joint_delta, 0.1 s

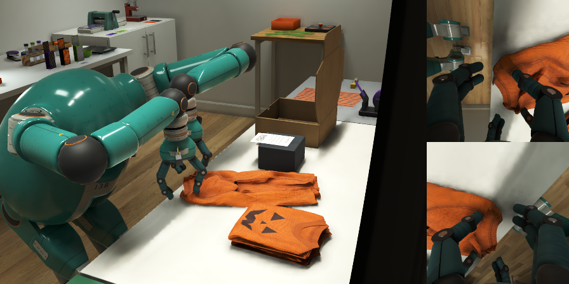R joints 122 56 -68 121 98 -93 -125, 424 -56 817, 4 3 -100, -78 -62 -5, 51, tips 0 -35 145, 12 33 147, -12 33 147. L joints 133 58 -78 130 -77 85 105, 377 64 817, 5 0 -100, 100 7 5, 48, tips 0 33 145, 12 -32 147, -12 -32 147. Torso joints 276. Base. Camera 1066 -997 1408, -46 80 -38, 87 49 -3

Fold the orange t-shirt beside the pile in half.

R492496494496491503507497t500502501i500500500m500500500 L491498494501491497507501t500500500i500500500m500500500
